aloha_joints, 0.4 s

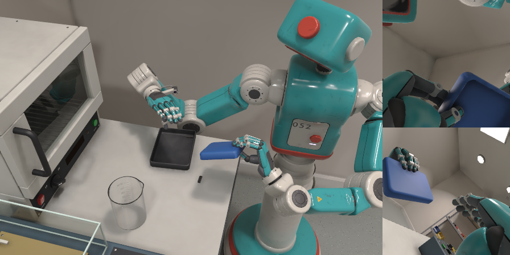R joints 13 45 71 106 117 -100 -35, 251 -324 114, 57 46 -68, 48 49 73, 63, tips 10 -18 75, 14 80 75, 3 81 76, -8 81 73, -19 78 61. L joints 68 2 -64 80 -10 54 42, 287 -169 122, -12 -99 4, 59 -10 -80, 0, tips 11 -25 81, 14 -34 83, 3 -34 82, -9 -33 80, -19 -35 72. Torso joints 180. Camera 845 -122 671, -72 -19 -67, -25 97 -1
[1.188, 0.038, -1.111, 1.395, -0.181, 0.945, 0.735, 0.00, 0.011, -0.025, 0.081, 0.014, -0.034, 0.083, 0.003, -0.034, 0.082, -0.009, -0.033, 0.080, -0.019, -0.035, 0.072, 0.224, 0.786, 1.236, 1.857, 2.037, -1.738, -0.616, 1.00, 0.010, -0.018, 0.075, 0.014, 0.080, 0.075, 0.003, 0.081, 0.076, -0.008, 0.081, 0.073, -0.019, 0.078, 0.061, 0.180]

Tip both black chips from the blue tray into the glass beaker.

[1.349, 0.019, -1.133, 1.360, -0.274, 1.042, 0.708, 0.00, 0.012, -0.046, 0.071, 0.012, -0.018, 0.074, 0.003, -0.030, 0.079, -0.008, -0.029, 0.078, -0.017, -0.033, 0.071, 0.224, 0.785, 1.236, 1.857, 2.037, -1.739, -0.616, 1.00, 0.010, -0.019, 0.075, 0.014, 0.081, 0.075, 0.003, 0.081, 0.077, -0.008, 0.082, 0.073, -0.019, 0.078, 0.060, 0.180]
